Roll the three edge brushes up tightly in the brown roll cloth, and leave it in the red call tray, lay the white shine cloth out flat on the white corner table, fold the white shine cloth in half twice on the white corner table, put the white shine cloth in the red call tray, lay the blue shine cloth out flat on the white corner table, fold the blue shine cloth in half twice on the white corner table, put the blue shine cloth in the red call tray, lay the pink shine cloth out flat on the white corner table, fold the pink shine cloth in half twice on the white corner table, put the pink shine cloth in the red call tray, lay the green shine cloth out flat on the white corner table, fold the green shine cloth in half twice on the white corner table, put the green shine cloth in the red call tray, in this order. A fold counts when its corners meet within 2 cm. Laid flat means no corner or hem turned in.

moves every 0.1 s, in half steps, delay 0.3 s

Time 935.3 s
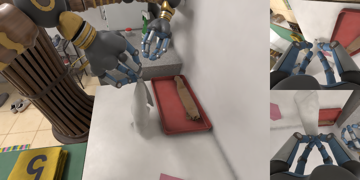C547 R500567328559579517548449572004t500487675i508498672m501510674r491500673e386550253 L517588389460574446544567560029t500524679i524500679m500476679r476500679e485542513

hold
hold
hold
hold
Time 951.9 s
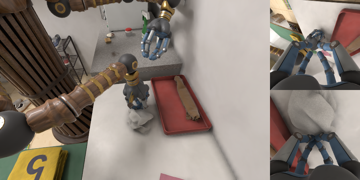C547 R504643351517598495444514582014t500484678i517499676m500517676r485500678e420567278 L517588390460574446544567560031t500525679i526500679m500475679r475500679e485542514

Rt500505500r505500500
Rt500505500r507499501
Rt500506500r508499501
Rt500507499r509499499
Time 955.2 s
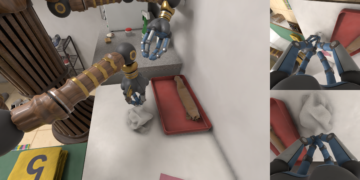C547 R503629348517598495444514582001t500493680i511500673m505513675r495505681e419560276 L517588390460574446544567560031t500525679i526500679m500475679r475500679e485542514

R498498500t500503497i507501503m497505502r504497495
Rt500502498i507501503r504498497
R498498502502500500500t500496499i509501503m498506502r498499498
R498500504502500502500t500485500i511500503m498510502r486499500
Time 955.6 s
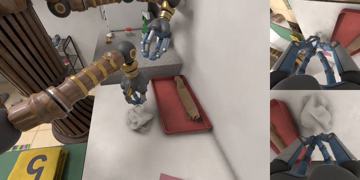C547 R503628347517598495444514582003t500492679i512500674m504515675r492505680e419559276 L517588390460574446544567560031t500525679i526500679m500475679r475500679e485542514

R496500506502500504500t500478501i513500502m498512502r478499500
R497500508502500506500t500481501i510500502r480498501
R499502508502500506500t500490500i505500501r487497501
R501502510502500506500
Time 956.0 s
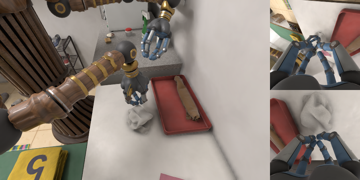C547 R503628348516599496444513582020t500483678i523501677m502523677r486504678e420560276 L517588390460574446544567560031t500525679i526500679m500475679r475500679e485542514

R499500510502500506500i500499500r498498500
R499500508502500504500r500499500
R499500508502500504500t500501500
R499500508502500504500m499499500
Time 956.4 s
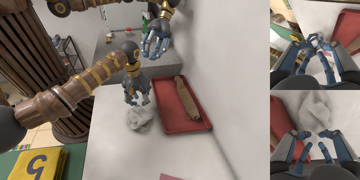C547 R503629351511599498443508582042t500469679i530501679m501530679r469502679e422560278 L517588390460574446544567560031t500525679i526500679m500475679r475500679e485542514

R498498506500500504500r501499499
R498498502500500502500
Rr501499500
hold
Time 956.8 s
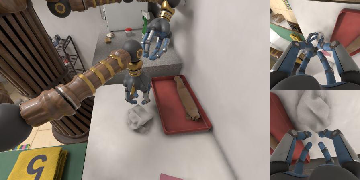C547 R503629352508600499443505582041t500470679i530500679m500530679r469501679e423561280 L517588390460574446544567560031t500525679i526500679m500475679r475500679e485542514

hold
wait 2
R500502496500498498500t500494500i506500500m500506500r494500500
R501504492500496496500t500489500i511500500m500511500r489500500
R501504486500494494500
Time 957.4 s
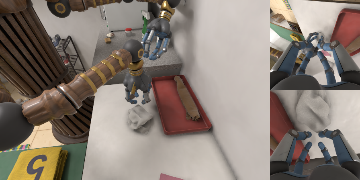C547 R503629353507600499443505582040t500470679i530500679m500530679r470500679e423561280 L517588390460574446544567560031t500525679i526500679m500475679r475500679e485542514

R503504484500492494500
R505508484499490492500
R505508482499488492500
R505508482499490492500
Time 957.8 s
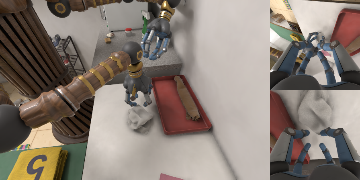C547 R504631350511599499440507579061t500459679i540500679m500540679r460500679e421561278 L517588390460574446544567560031t500525679i526500679m500475679r475500679e485542514

R505510482499490490500
R503510484499492492500
R503510486500494494500
R503510490500494496500
